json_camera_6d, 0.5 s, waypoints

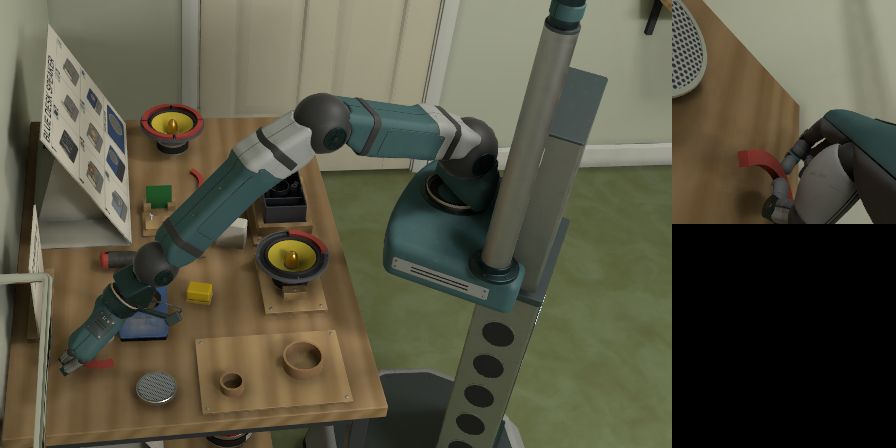R -448 234 1624, -53 47 70, -47 52 -71, 2, tips 18 33 106, 19 56 108, 7 44 65. Base. Camera 1278, 10 -76 -64
{"arm": {"position": [-0.448, 0.234, 1.624], "rotation": [0.703, 0.709, 0.056, -0.470, 0.523, -0.711], "gripper": 0.002, "thumb": [0.018, 0.033, 0.106], "index": [0.019, 0.056, 0.108], "middle": [0.007, 0.044, 0.065]}, "base": [0.000, 0.000, 0.000]}

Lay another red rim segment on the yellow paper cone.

{"arm": {"position": [-0.405, 0.148, 1.689], "rotation": [0.645, 0.764, -0.016, -0.568, 0.466, -0.678], "gripper": 0.000, "thumb": [0.018, 0.033, 0.106], "index": [0.019, 0.052, 0.107], "middle": [0.007, 0.043, 0.068]}, "base": [0.000, 0.000, 0.000]}
